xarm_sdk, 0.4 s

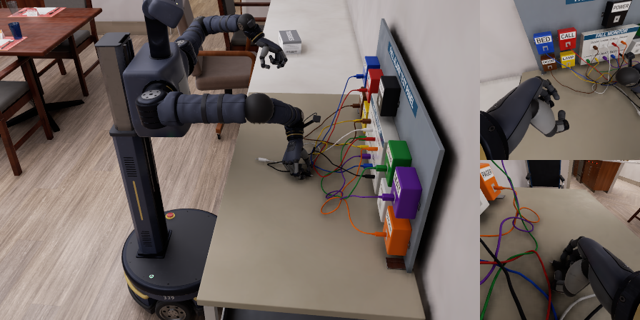R 563 -168 -1, 45 -25 -85, -49 -87 0, 14, tips 17 26 107, 17 68 108, 6 43 74, -10 40 66, -21 39 59. L 437 251 224, 4 -50 -87, -100 -7 0, 13, tips 17 -27 107, 17 -67 107, 6 -43 74, -10 -40 66, -21 -39 59. Base. Camera 457 -1423 941, -9 82 -57, 100 8 -4
right.set_servo_cartesian([562.6, -168.3, -1.5, -179.8, -31.3, -29.4])
right.set_gripper_position(124)
right.move_thumb(16.8, 26.3, 106.7)
right.move_index(17.3, 67.6, 107.7)
right.move_middle(6.1, 43.1, 74.4)
right.move_ring(-9.9, 40.4, 66.4)
right.move_little(-21.0, 38.8, 59.4)
left.set_servo_cartesian([436.5, 250.6, 224.0, -180.0, -30.0, -85.7])
left.set_gripper_position(118)
left.move_thumb(16.9, -26.8, 106.6)
left.move_index(17.4, -67.2, 107.4)
left.move_middle(5.7, -43.0, 73.7)
left.move_ring(-9.6, -39.9, 65.6)
left.move_little(-20.9, -38.8, 59.4)
base.move(0.0, 0.0, 0.0)

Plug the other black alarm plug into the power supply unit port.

right.set_servo_cartesian([562.6, -168.5, -2.9, -179.8, -31.3, -29.4])
right.set_gripper_position(73)
right.move_thumb(17.9, 30.9, 106.6)
right.move_index(18.3, 63.1, 107.7)
right.move_middle(6.1, 43.2, 74.5)
right.move_ring(-9.9, 40.4, 66.6)
right.move_little(-20.7, 38.9, 59.4)
left.set_servo_cartesian([436.7, 250.5, 223.8, -180.0, -30.0, -85.7])
left.set_gripper_position(116)
left.move_thumb(16.8, -26.7, 106.6)
left.move_index(17.4, -67.3, 107.5)
left.move_middle(5.7, -43.1, 73.8)
left.move_little(-21.3, -38.1, 58.7)
